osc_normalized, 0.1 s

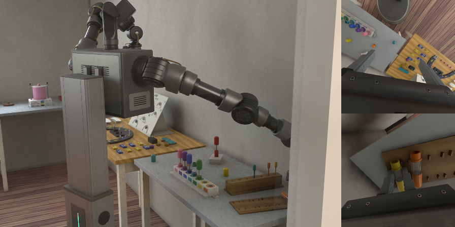R 456 -698 23, 7 10 -99, -83 56 0, 22. L 331 159 501, 0 0 -100, 0 100 0, 110. Base. Camera -1040 -1374 734, 71 67 -21, 68 -73 -2

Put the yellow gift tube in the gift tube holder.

[0.000, 0.000, 0.025, 0.000, 0.000, 0.000, 0.64, 0.000, 0.000, 0.000, 0.000, 0.000, 0.000, -1.00, 0.000, 0.000, 0.000]
